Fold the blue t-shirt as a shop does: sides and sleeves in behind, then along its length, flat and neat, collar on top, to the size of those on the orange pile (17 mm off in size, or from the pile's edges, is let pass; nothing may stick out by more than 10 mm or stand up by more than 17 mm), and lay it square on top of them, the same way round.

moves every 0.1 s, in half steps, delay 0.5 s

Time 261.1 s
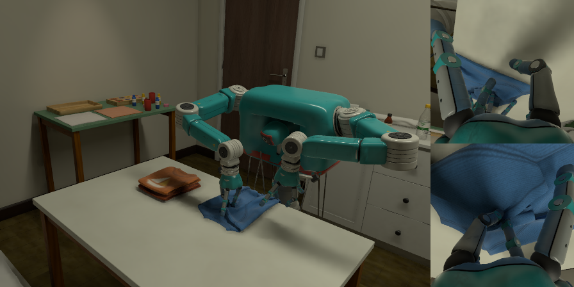C519 R519655532507600498592493461000t500494626i590500614m500506628r411500615e472588591 L559639513493599512554514417036t500524623i592500612m500475623r404500609e628578474

R499490502i495500503r503500502
R497486503i495500502r504500502
R497484503
R497482503r502500501
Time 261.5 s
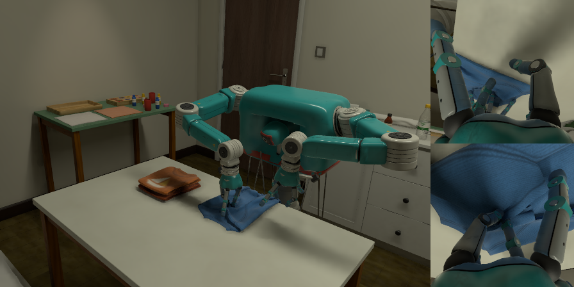C519 R519655532507600498592493461000t500494626i583500618m500506628r415500618e472588591 L559639513493599512554514417036t500524623i592500612m500475623r404500609e628578474

R497480503r503500501
R497480503e495486505
R497480503r503500501e495486505
R497482503r503500501e495488505
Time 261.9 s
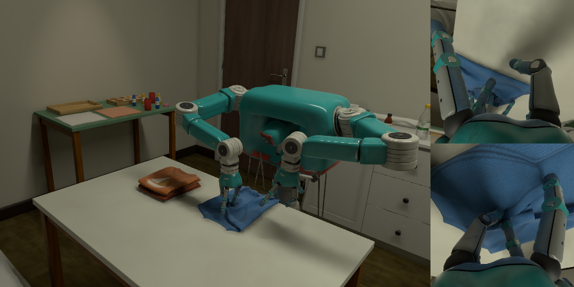C519 R518654533506600498592493461000t500494626i577500621m500506628r418500619e471588591 L559639513493599512554514417036t500524623i592500612m500475623r404500609e628578474

R497484503e495488505
R497486503r502500501
R499488502
R499492502
